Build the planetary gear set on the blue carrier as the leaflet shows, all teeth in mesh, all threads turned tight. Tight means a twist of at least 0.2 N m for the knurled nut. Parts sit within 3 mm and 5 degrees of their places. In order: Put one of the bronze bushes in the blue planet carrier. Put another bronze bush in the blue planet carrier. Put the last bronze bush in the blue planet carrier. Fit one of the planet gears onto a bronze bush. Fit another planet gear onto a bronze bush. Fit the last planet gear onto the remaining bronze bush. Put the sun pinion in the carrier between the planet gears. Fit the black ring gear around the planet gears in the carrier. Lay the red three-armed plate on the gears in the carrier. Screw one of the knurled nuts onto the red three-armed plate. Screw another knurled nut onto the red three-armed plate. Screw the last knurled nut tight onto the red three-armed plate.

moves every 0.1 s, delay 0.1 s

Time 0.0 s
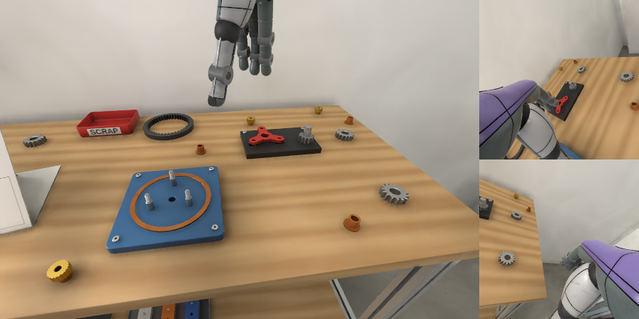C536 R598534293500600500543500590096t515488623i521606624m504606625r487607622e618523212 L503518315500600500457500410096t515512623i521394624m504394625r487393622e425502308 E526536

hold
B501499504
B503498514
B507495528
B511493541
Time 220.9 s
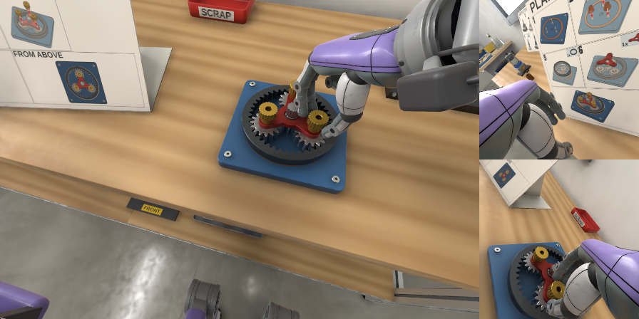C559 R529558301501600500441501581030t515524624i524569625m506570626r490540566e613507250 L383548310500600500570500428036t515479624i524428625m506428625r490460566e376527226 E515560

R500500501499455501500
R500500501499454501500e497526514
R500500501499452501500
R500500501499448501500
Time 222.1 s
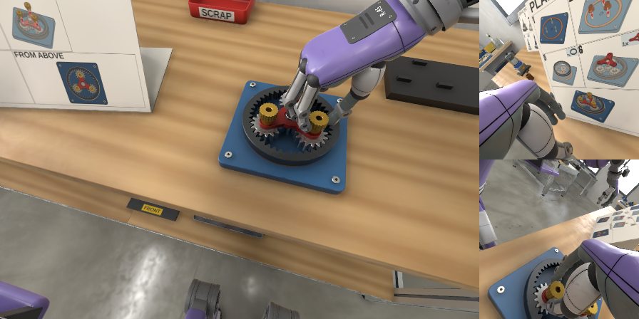C559 R529559301500600500401500510023t515525625i524562626m506564626r490540566e612517255 L383548310500600500570500428036t515479624i524428625m506428625r490460566e376527226 E515560

R500500501500548500500t501511498i499496498m500494498r500500497 Le500503502
R500500501501548500500t501512497i499494498m499492497
R501499500501547500500r500500497
R501499500500549500500r500500497e492492512
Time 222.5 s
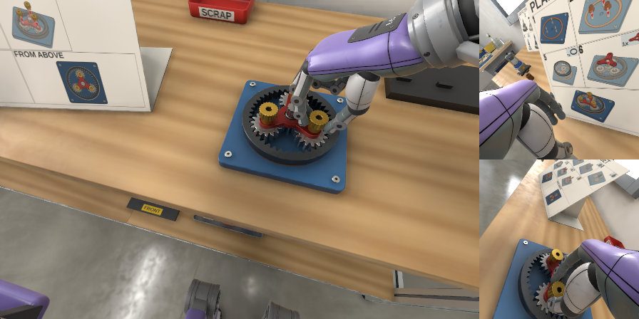C559 R529559301501600500430501571020t515528625i524562625m506563626r490540563e613509251 L383548310500600500570500428036t515479624i524428625m506428625r490460566e376527226 E515560

R500499501500552501500i498494498
R500500501501554500500r500500497
R500499500501554500500e462478538
R500499500500555500500t500511497r500501497e454474538
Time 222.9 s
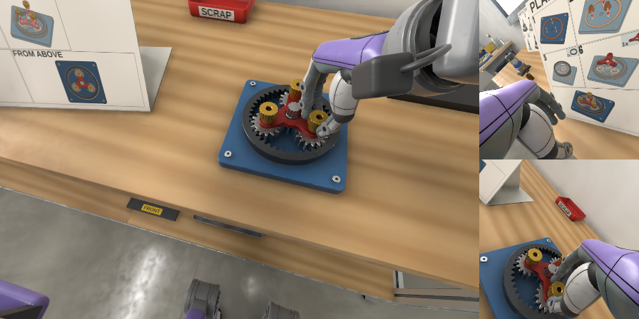C559 R529559301500600500497500600019t516528624i524562626m506563626r490540560e602504263 L383548310500600500570500428036t515479624i524428625m506428625r490460566e376527226 E515560

R500499500500555500500e449476535
R500499500500555499500e450480530
R500499499500554499500t499511497r500501498e451475520
R500499499500555499500e455476514
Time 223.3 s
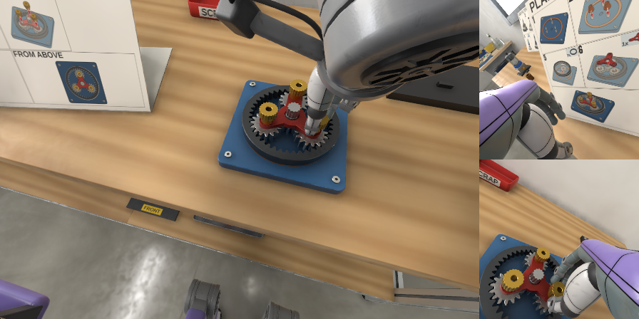C559 R529559301500600500569500572019t515528624i524562625m506563626r490541557e582494275 L383548310500600500570500428036t515479624i524428625m506428625r490460566e376527226 E515560

R500499499500554500500e463484510
R500499499500547500500e472487505
R500499499499539500500e478488502
R499499498499535500500e469467490
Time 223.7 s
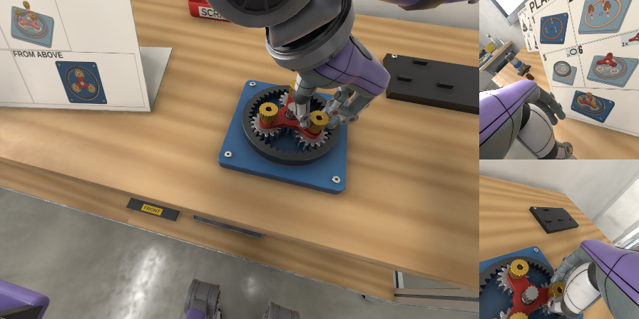C560 R529559301500600500600500508020t515528624i524562625m506564626r490542556e569488278 L383548310500600500570500428036t515479624i524428625m506428625r490460566e376527226 E515560

R499499499500525500500e469462485
R499498499501512501500
hold
hold
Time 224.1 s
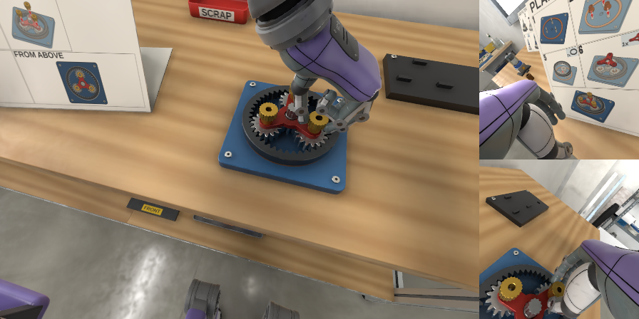C559 R529559301500600501597500477020t515528624i524562626m506564626r490542556e561479275 L383548310500600500570500428036t515479624i524428625m506428625r490460566e376527226 E515560

R499499499t500510497i499494498r500501500
Rt500505499i500497499m500496499e498497498
R499499499499496500500t500499500i500501500m500500499r500499500
R499499499499478500500m500501500r500499500e513507501
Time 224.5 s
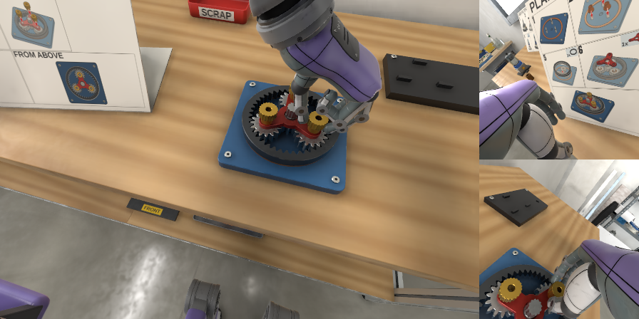C560 R529559301500600500597500478021t515528624i524563626m506564626r490543556e560478274 L383548310500600500570500428036t515479624i524428625m506428625r490460566e376527226 E515560

R499500500500458501500t500499500i499502500m500502500e529515502
R500500500500447501500t500498500i500501500m500502500e537517500
R500500500500445501500t500496500i500503500m500504500e538514494
R500501500500445500500t500496500i500503500e541513489
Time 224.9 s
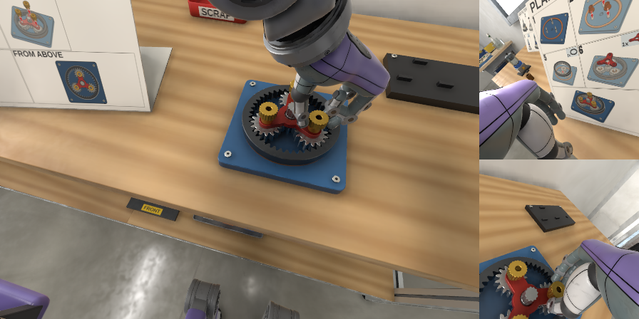C559 R529559301500600500593500537025t515526624i524565626m506567626r490542556e574484274 L383548310500600500570500428036t515479624i524428625m506428625r490460566e376527226 E515560

R500501500500447500500t500499500i500504500m500503500r500499503e546521487
R499500499500446501500r500499505e553530483
R500500499500445501500r500498506e556534475
R501500500500445500500m500500499r500499506
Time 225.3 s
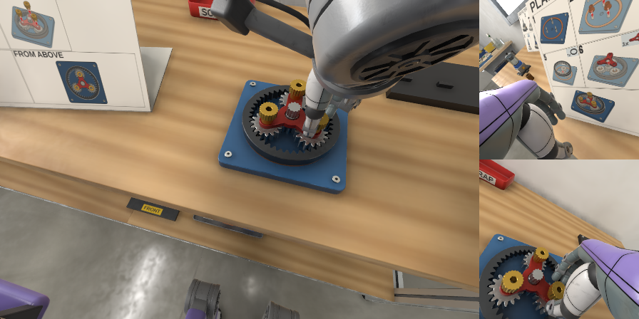C559 R529559301500600500539500592031t515524624i524570626m506570626r490541560e595495266 L383548310500600500570500428036t515479624i524428625m506428625r490460566e376527226 E515560

R501500500500446500500r500500505
R500500500500449501500
R500500500500450501500e528519469
R501500501499452501500
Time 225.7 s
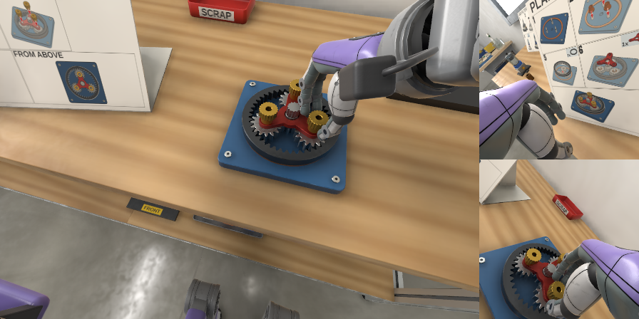C559 R529559301501600500463500593031t515524624i524570626m506570625r490540565e610505253 L383548310500600500570500428036t515479624i524428625m506428625r490460566e376527226 E515560

R500500501499454501500
R500500501499455502500
R500500501499453502500e500526510
R500500501499453501500
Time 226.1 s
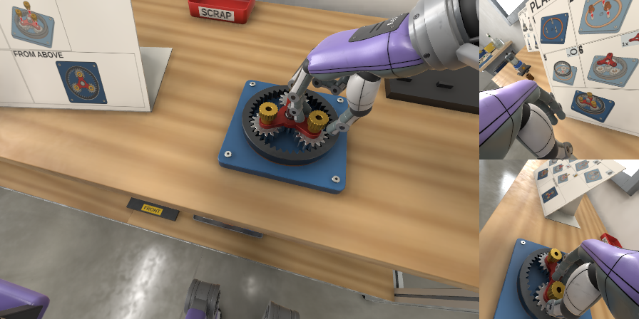C559 R529559301501600500413501549031t515524624i524570626m506570625r490540566e613513252 L383548310500600500570500428036t515479624i524428625m506428625r490460566e376527226 E515560

R500500501499449500500
R499500501500452500500t500503500i500495500m501497500
R499500500500468501500t500505500i500493500m500496500
R499501500t500505500i500493499m500496500
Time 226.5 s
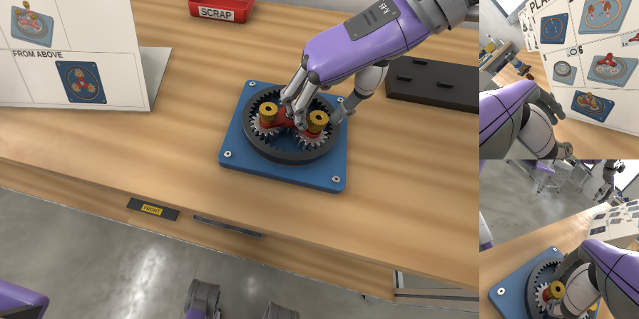C559 R529558301500600500401500483027t515525624i524567626m506568625r490540566e607520262 L383548310500600500570500428036t515479624i524428625m506428625r490460566e376527226 E515560

Rt500499500i500493499m500496500
R500500500500506499500t500499500i500499500m500496501
R500500500500525499500m500496500e511490484
R501501500500543500500m500495500
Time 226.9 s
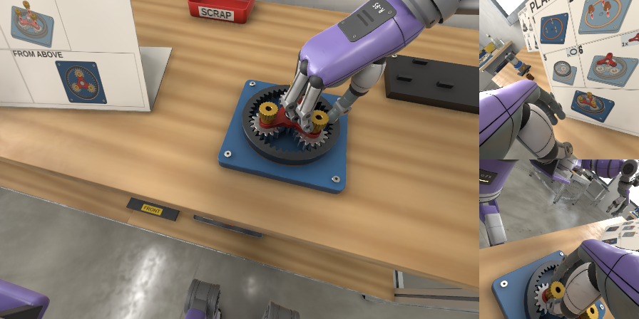C560 R529558301501600500401501486023t515525625i524563626m506563626r490540566e609518259 L383548310500600500570500428036t515479624i524428625m506428625r490460566e376527226 E515560

R501500499500549501500m500497500
R501500500500549501500t500506499i499496499m500497499e511481477
R501500500500547500500t501511498i499494498m500495497r500500498
R500500499500546500500t501513497i499493498m500493497r500500497
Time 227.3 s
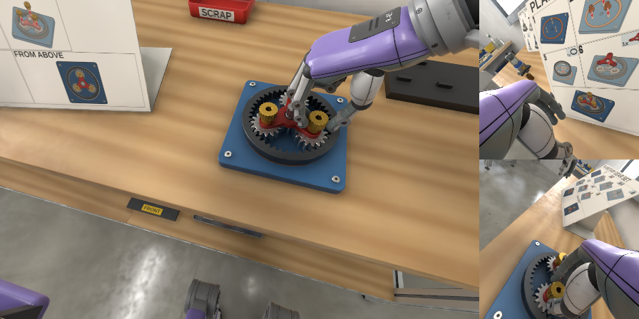C559 R529559301500600499415501553021t515527624i524563626m506563626r490540565e613511250 L383548310500600500570500428036t515479624i524428625m506428625r490460566e376527226 E515560

R500500499501547500500i499493498r500500497e493493508
R500499500501549500500m499493497r500500497
R500499500501552500500t503510497r500500497
R499499500501553500500
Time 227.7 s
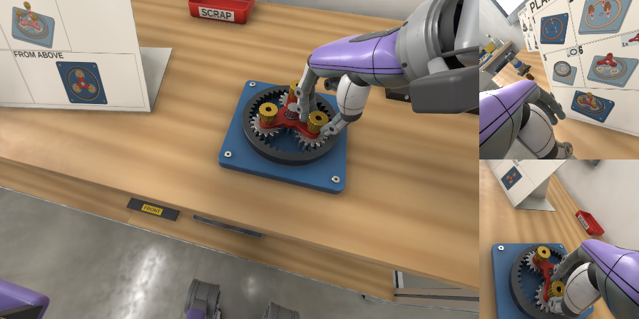C559 R529559301500600499469501595019t514528624i524562625m506563626r490541561e608507257 L383548310500600500570500428036t515479624i524428625m506428625r490460566e376527226 E515560

R499499500500554500500r500501497e457480540
R499499500500554499500e451473537
R500499500500556499500e447475533
R499499500501555499500r500501498e450478526
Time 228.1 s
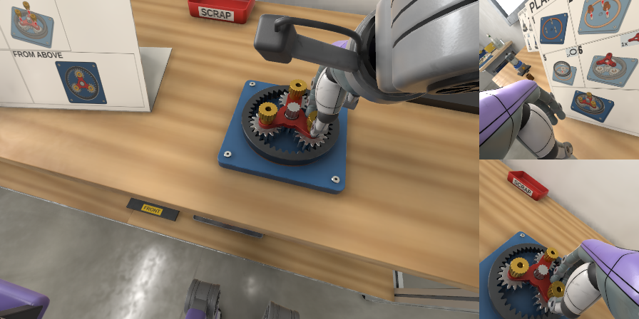C559 R529559301499600499544501590019t514528624i524562625m506563626r490541558e590498272 L383548310500600500570500428036t515479624i524428625m506428625r490460566e376527226 E515560

R499499500500555499500e451475518
R499499500500555499500e458481513
R499499500500552499500e464484508
R499498500500544499500e473488505
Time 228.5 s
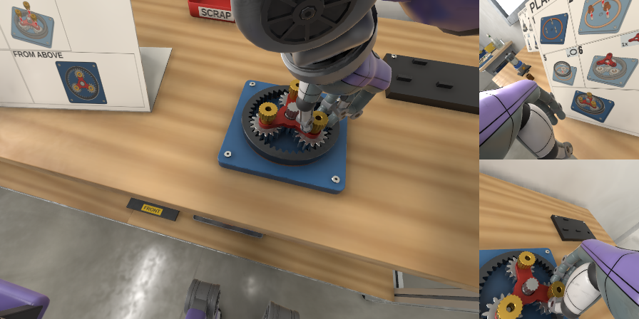C559 R529559301499600500592501540019t514528624i524562625m506563626r490542556e576491277 L383548310500600500570500428036t515479624i524428625m506428625r490460566e376527226 E515560

R499499499500536499500e473478497
R499499500500531499500t503507498i499495498m500495498e465461486
R499498500500520500500t500502500i500499500m500499500e472468486
R499498501500503500500t499500500i500501500m500501500
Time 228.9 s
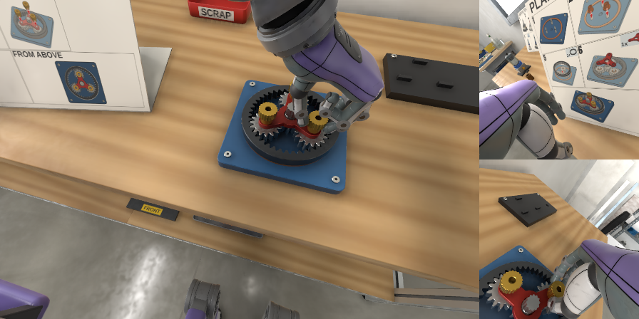C559 R529559301501600500598499480020t515528624i525563625m506563626r490542556e561478274 L383548310500600500570500428036t515479624i524428625m506428625r490460566e376527226 E515560

R500499500500477501500t499498500i500501500m500501500e515507501
R500499500500456500500t500498500i500501500m500501500e530515502
R500500500500447500500t500497500i500502500m500502500e536518500
R500500500500446500500t500496500i500503500m500504500
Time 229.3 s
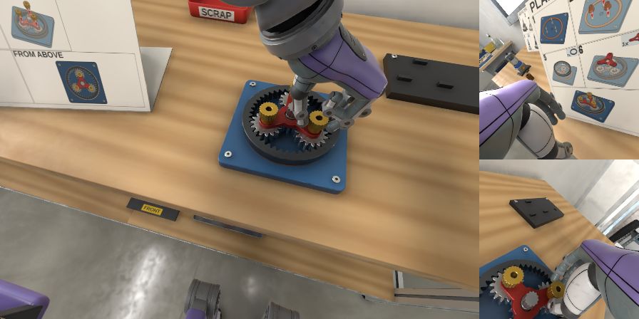C559 R529558301500600500598500519024t514526624i525565626m506565626r490542556e570483274 L383548310500600500570500428036t515479624i524428625m506428625r490460566e376527226 E515560

R500500500500445501500t500498500i499504499m500504499r500499501e542515489
R500500500500445500500r500499504e549523487
R500501500500445500500t501501500i499502500r500499505e555535484
R500501500500447501500r500499506
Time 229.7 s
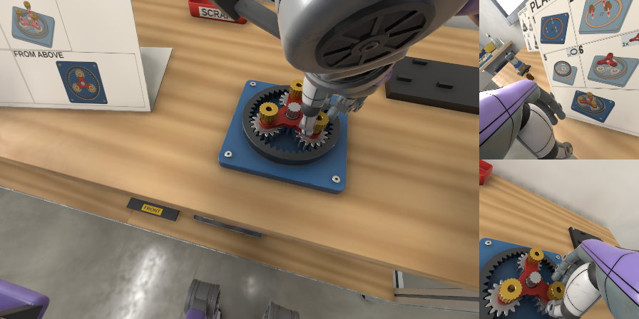C559 R529559301500600500554500584030t514524624i524569625m506569625r490541559e590492269 L383548310500600500570500428036t515479624i524428625m506428625r490460566e376527226 E515560

R501500500500447501500r500499505
R501500499500447500500r500499504
R501501500500449500500m501500500e535521465
R500500501500450501500r500500501
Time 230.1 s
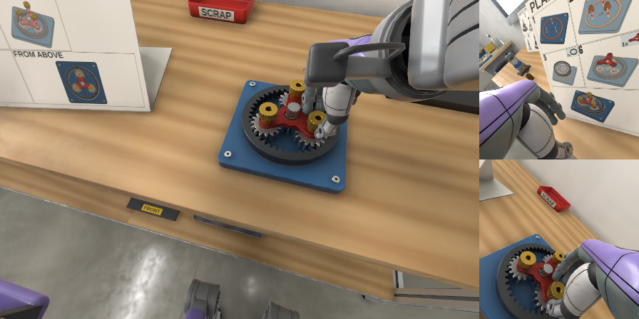C559 R529559301501600500479500598030t515524624i524570626m506569625r490540565e608503255 L383548310500600500570500428036t515479624i524428625m506428625r490460566e376527226 E515560

R500500501499452501500
R500500501499454501500
R500500501499454501500
R500500501499454501500e499525511
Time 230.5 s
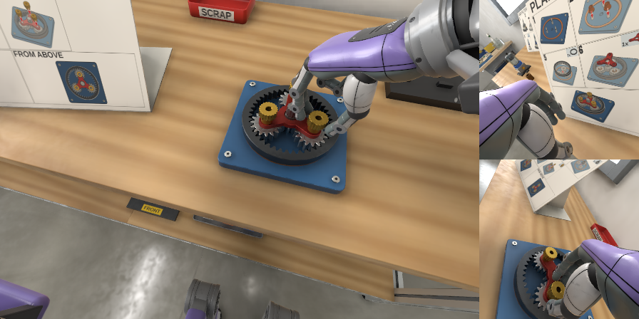C559 R529559301501600500421501562030t515524624i524569626m507569625r490540566e613510250 L383548310500600500570500428036t515479624i524428625m506428625r490460566e376527226 E515560

R500500501499452501500
R500501500499448501500
R499500500500453501500t500503500i500496500m500496500
R499500500500470501500t500504500i500495500m500495500
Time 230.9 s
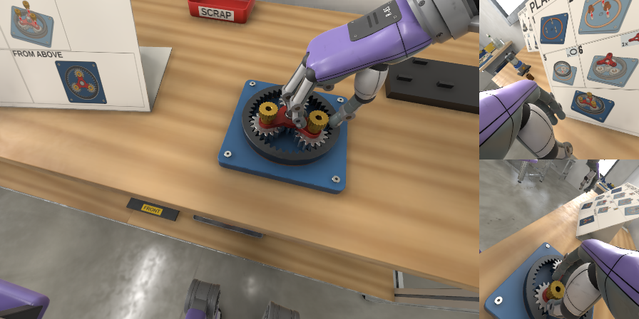C559 R529558301500600500400500496030t515525624i524569626m507569625r490540566e608519260 L383548310500600500570500428036t515479624i524428625m506428625r490460566e376527226 E515560

Ri500494500m500495500
R500501500t500499500i500494500m500495500
R500501500499501499500t500498500i500499500m500495500
Rt500502500i500498500m500499500
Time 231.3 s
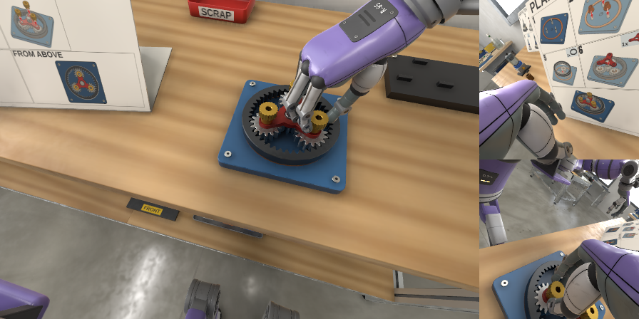C559 R529559301499600500402499479022t515526624i524563626m507563626r490540566e607520262 L383548310500600500570500428036t515479624i524428625m506428625r490460566e376527226 E515560

Rt501507499i499496499m499498499r500500499
Rt501511498i499494498m499496498r500500497
Rt501508498i499495498m500496498
R500500500500507500500r500500497e503494495
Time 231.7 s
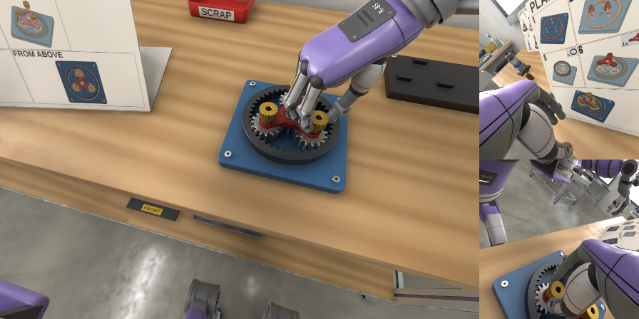C559 R529559301500600500402500479020t515527624i524563626m506563625r490540565e607520262 L383548310500600500570500428036t515479624i524428625m506428625r490460566e376527226 E515560

R500500500500526500500r500500497
R500500500501544500500
R501500500501550500500r500500497
R500500500500548500500t501508498e509480480
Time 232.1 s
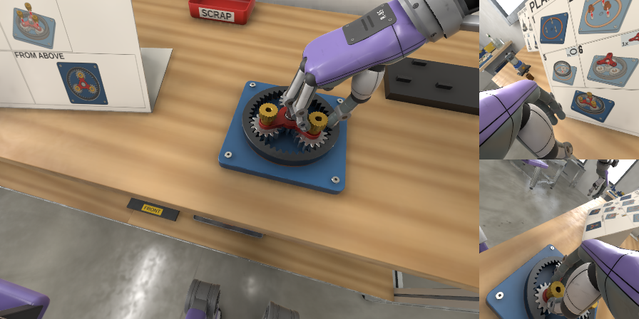C559 R529559301501600500403501522020t515528624i524563625m507563625r490540560e612516254 L383549310500600500570500428036t515479624i524428625m506428625r490460566e376527226 E515560

R500500500500547500500t501509498i499494498m499495498r500501497
R500500499501546500500t501510498
R500500499501547500500e494493508
R500500500500550500500r500501499
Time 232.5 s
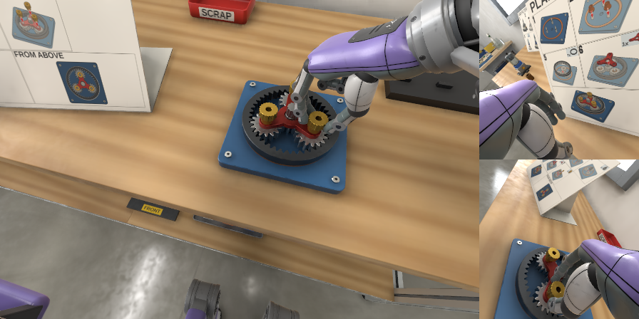C559 R529559301501600500439501579020t514528624i524563625m506563625r490541557e612509252 L383548310500600500570500428036t515479624i524428625m506428625r490460566e376527226 E515560

R500500500500551500500
R499500500500553500500
R499500500500554500500r500501499e457480540
R499500500500555499500e450474538
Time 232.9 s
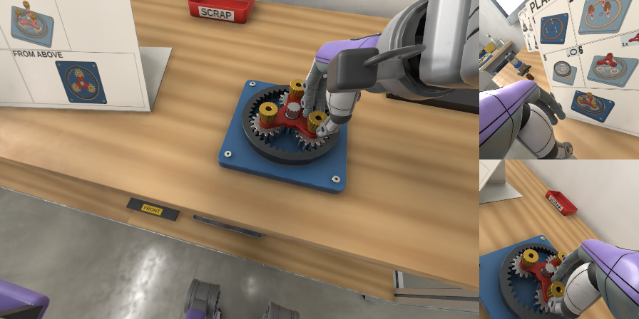C559 R529559301499600499509501600020t514528624i524563625m506563625r490542556e600503266 L383548310500600500570500428036t515479624i524428625m506428625r490460566e376527226 E515560

R499500500500554498500e448477533
R499500500500554498500e451479526
R499499499500555499500e452477518
R499499499500555499500e459482513
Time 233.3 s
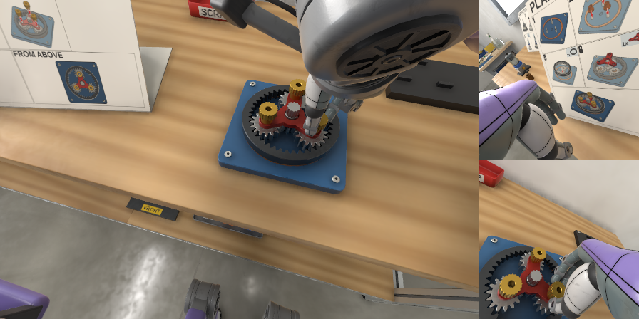C559 R529559301499600500577501564020t513528624i524562625m506563625r490543556e580493276 L383548310500600500570500428036t515479624i524428625m506428625r490460566e376527226 E515560

R499500500499551499500e466488509
R499499500499542499500e474488504
R499500499499536499500t504510497e471474495
R499500499499531500500t503506499i499496499m500497499e464460486
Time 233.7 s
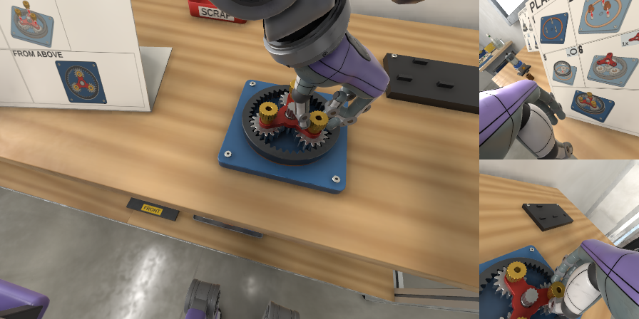C559 R529559301500600500600500500020t513528624i524563625m506563625r490543556e567486277 L383548310500600500570500428036t515479624i524428625m506428625r490460566e376527226 E515560

R499499500500518500500t500502500i500499500m500499500e474470487
R499499501500500500500t499499500i500501500m500501500e494491495
R500500500499475501500t499498500m500501500e516509502
R500500500500456501500t499498500i500501500m500502500e528513501
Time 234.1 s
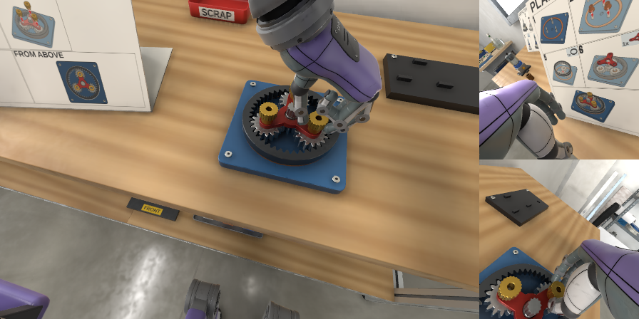C559 R529559301500600500599500485022t514527624i524564625m506564625r490543556e564480275 L383548310500600500570500428036t515479624i524428625m506428625r490460566e376527226 E515560

R500500500500447500500t499497500i500502500m500502500e535516499
R499500500500445500500t500497500i500503500m500503500
R499500500500445500500t500499500i500503500m500503500r500499502e544515489
R500500500500447500500t501500500r500499505e549524487
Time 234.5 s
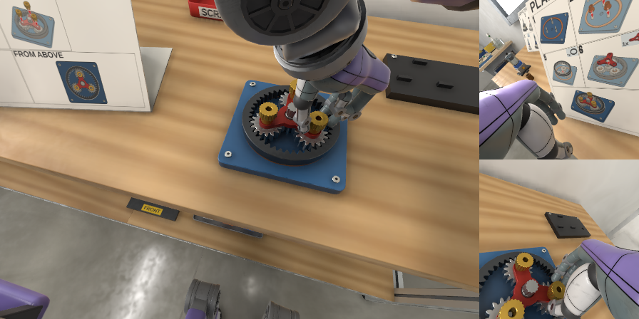C559 R529559301500600499581500558028t513524624i524567625m506567625r490543556e579486272 L383548310500600500570500428036t515479624i524428625m506428625r490460566e376527226 E515560

R500500500500446501500t502500500r500499505e555536483
R501500500500445501500i500501500r500499506
R501500500500446500500t501500500r500499505
R501500499500447500500r500499504e544523462
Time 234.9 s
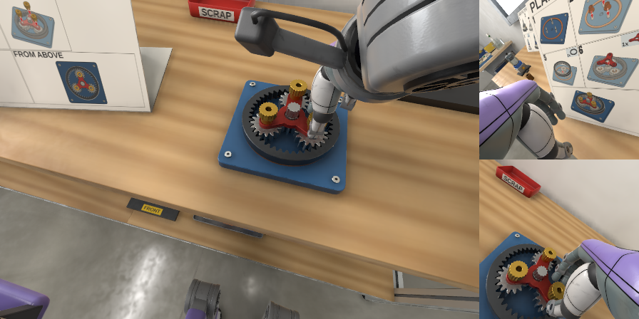C559 R529559301500600499515501599030t515524624i524569625m506569625r490541563e601499262 L383548310500600500570500428036t515479624i524428625m506428625r490460566e376527226 E515560

R500501500500449501500
R500500501500450501500r500500501
R500500501500452501500e517515480
R501500501499453502500
